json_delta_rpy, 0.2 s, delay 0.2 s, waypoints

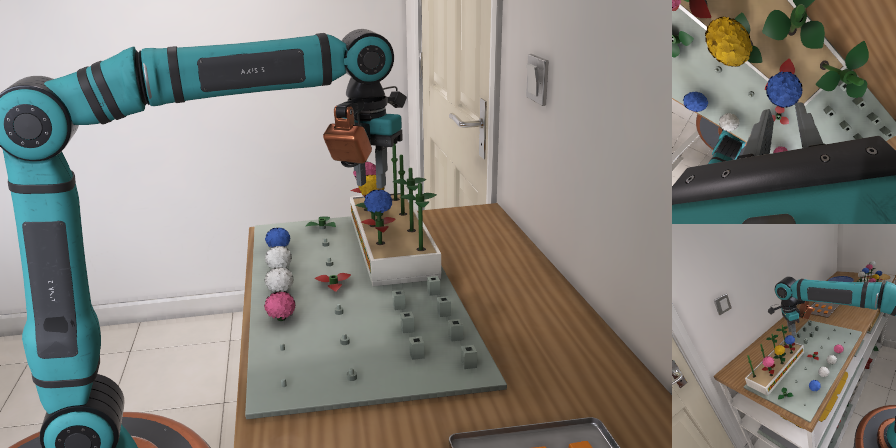R 650 94 195, 0 0 -100, 85 -53 0, 30. Camera 572 -1054 595, 1 92 -39, 100 -3 -7

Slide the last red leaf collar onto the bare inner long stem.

{"arm": {"position": {"x": -62.5, "y": -44.9, "z": -54.8}, "rotation": {"roll": -0.3, "pitch": 0.3, "yaw": 19.7}}}
